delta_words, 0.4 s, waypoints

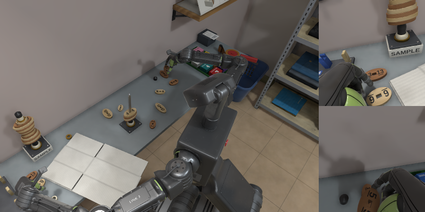R 111 1008 1239, -36 93 -5, -13 0 99, 45, tips 15 6 125, 15 87 126, 6 45 62, -10 42 56, -22 42 51. L -485 1076 462, 14 93 35, 91 1 -42, 33, tips 15 -13 124, 15 -80 126, 7 -43 74, -10 -40 66, -21 -39 59. Base. Camera 1123, 4 74 67, 100 -6 0

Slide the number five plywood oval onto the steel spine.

R left 38 up 41 near 68 ccw 28 close 15t500512500i501488500m500499500r500500500l501499500 L right 0 close 1t500501500i500500500m500500500r500500500l500500500 B500500500
